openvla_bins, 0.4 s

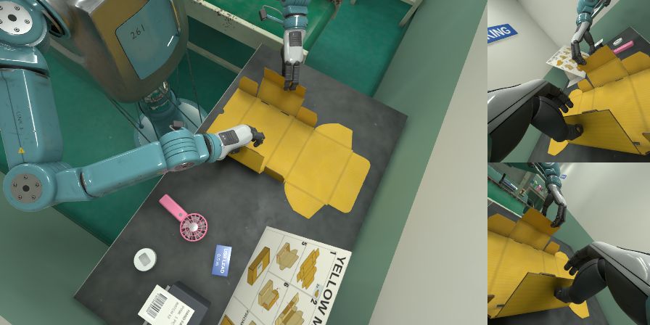R 3 -47 687, 25 20 95, 88 -46 -13, 39, tips 16 20 124, 21 75 125, 4 74 125. L 129 -247 761, -1 60 80, -8 -80 59, 38, tips 16 -21 124, 21 -75 125, 4 -74 125. Base. Camera 1581, 4 -33 -94

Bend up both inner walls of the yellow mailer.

95 180 107 128 128 128 105 128 127 128 128 128 128 128 128 128 161 76 146 128 128 128 104 127 129 128 128 128 128 128 128 128 128 128 128
